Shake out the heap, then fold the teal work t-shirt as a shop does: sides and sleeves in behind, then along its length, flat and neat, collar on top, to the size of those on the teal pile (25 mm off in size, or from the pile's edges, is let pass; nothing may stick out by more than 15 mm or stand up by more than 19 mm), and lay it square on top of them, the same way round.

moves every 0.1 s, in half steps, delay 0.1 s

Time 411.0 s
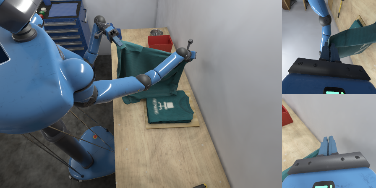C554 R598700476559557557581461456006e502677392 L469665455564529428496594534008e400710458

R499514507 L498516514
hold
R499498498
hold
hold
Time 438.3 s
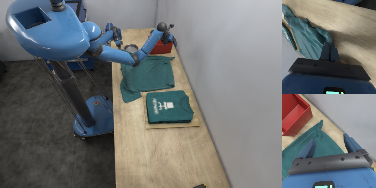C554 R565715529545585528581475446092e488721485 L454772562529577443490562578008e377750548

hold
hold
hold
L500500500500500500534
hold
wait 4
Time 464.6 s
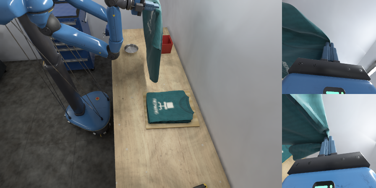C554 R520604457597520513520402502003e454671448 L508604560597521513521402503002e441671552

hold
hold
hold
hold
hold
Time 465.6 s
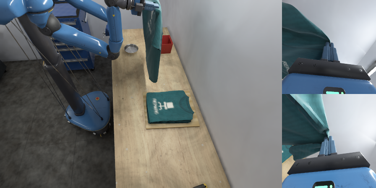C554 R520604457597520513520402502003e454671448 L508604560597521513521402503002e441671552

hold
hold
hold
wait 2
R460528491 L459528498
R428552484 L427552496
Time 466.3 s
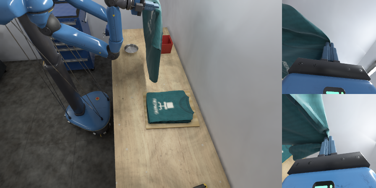C554 R520604457597520513520402502003e454671448 L508604560597521513521402503002e441671552

R445536487 L445536496
R487500495 L488500499
R562444508 L560444509500500500500
R626396516 L624396517
R576444510 L577446512
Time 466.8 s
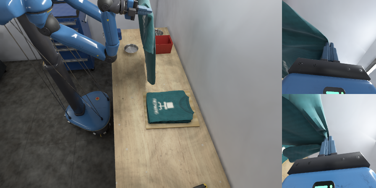C554 R515605455597520513520402502003e452673447 L502606560597521513521402502002e440674553

R455552495 L456552497
R379602484500502496500 L379602485
R444520490 L445518491
R563416505 L561414506
R602406513 L600406514
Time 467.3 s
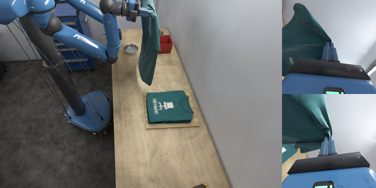C554 R514608455597519513519402502003e450677447 L501609560597520513520402502002e438677552

R518510505 L519512506
R415604490 L416604492
R423572488 L424572490
R522462500 L523460502
R598400510 L597398513
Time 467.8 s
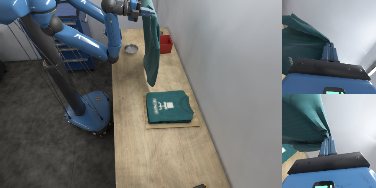C554 R516609455597520513520402502003e453673448 L503609560597521513520402503002e440673553

R559452507 L558452510
R484530499 L485532501
R462542496 L464544495
R474512497 L474512497
hold
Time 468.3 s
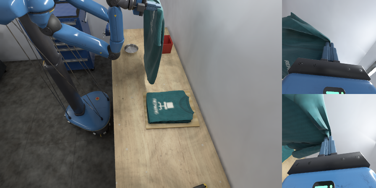C554 R522604456597520513520402502003e454671448 L509604561597521513521402503002e441671553

hold
hold
hold
hold
hold
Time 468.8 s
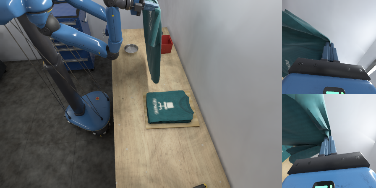C554 R520603456597520513520402502003e454671448 L507604561597521513521402503002e441671553

hold
hold
R495496498
hold
hold
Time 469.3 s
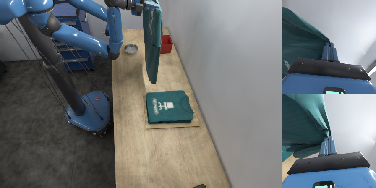C554 R520603456597520513520402502003e454671448 L507604561597521513521402503002e441671553

hold
R502500499
hold
hold
hold
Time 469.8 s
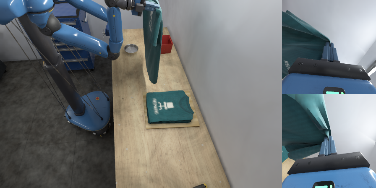C554 R521604456597520513520402502003e454671448 L508604561597521513521402503002e441671553

hold
hold
L500498500
hold
hold
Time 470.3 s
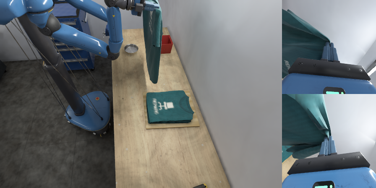C554 R521603456597520513520402502003e454671448 L507604561597521513521402503002e441671553

hold
hold
hold
hold
hold
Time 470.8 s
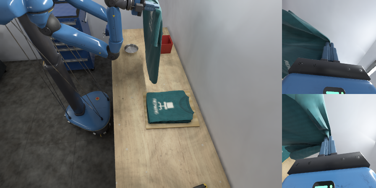C554 R521603456597520513520402502003e454671448 L507604561597521513521402503002e441671553

hold
hold
hold
hold
hold
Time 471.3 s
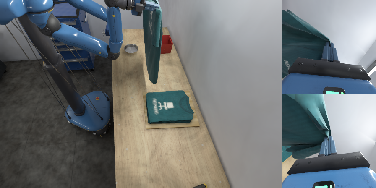C554 R521603456597520513520402502003e454671448 L507604561597521513521402503002e441671553

hold
hold
hold
hold
hold
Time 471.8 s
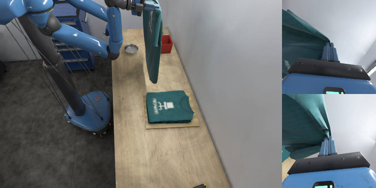C554 R521603456597520513520402502003e454671448 L507604561597521513521402503002e441671553

hold
hold
hold
hold
hold
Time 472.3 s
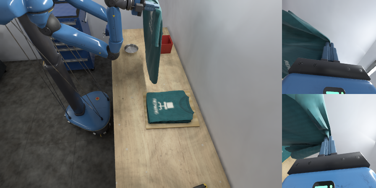C554 R521603456597520513520402502003e454671448 L507604561597521513521402503002e441671553

hold
hold
hold
hold
hold
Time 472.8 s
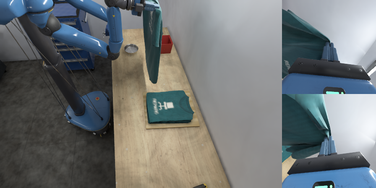C554 R521603456597520513520402502003e454671448 L507604561597521513521402503002e441671553

hold
hold
hold
hold
hold
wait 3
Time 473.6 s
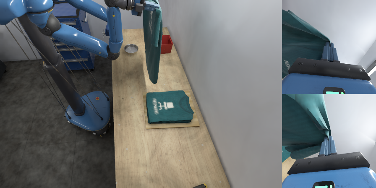C554 R521603456597520513520402502003e454671448 L507604561597521513521402503002e441671553

hold
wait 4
B501500500
B504500500
B510499501
B516499502
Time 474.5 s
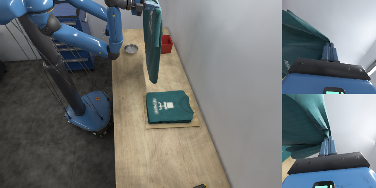C554 R521603456597520513520402502003e455671448 L508604561597521513521402503002e442671553

B521499502
B524499502
B527498503
B527498503
B525498503
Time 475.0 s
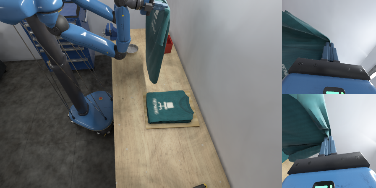C554 R534604458597520513520402502003e467671450 L519604563597521514521402503002e453671555

B522499502
B518499502
B513499501
B507499501
hold
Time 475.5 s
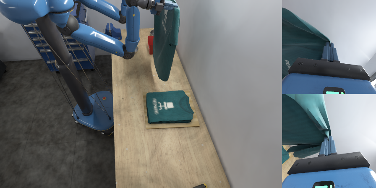C554 R546604460597520514520402503003e478671451 L530604565597521515521402503002e464671556

hold
hold
hold
hold
hold
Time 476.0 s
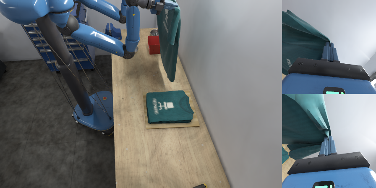C554 R545603460597520514520402502003e479671451 L530604565597521515520402503002e464671556

hold
hold
hold
hold
hold
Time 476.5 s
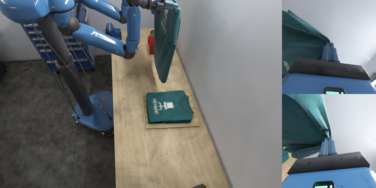C554 R546604460597520514520402503003e479671451 L531604565597521515521402503002e464671556

hold
hold
hold
hold
hold
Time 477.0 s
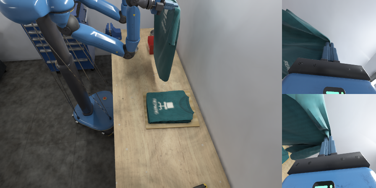C554 R546603460597520514520402503003e479671451 L530604565597521515521402503002e464671556

hold
hold
hold
hold
hold
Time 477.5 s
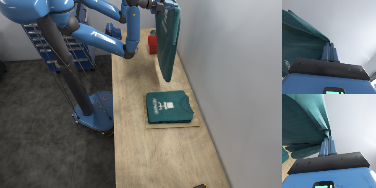C554 R545603460597520514520402502003e479671451 L530604565597521515521402503002e464671556

hold
hold
hold
hold
hold
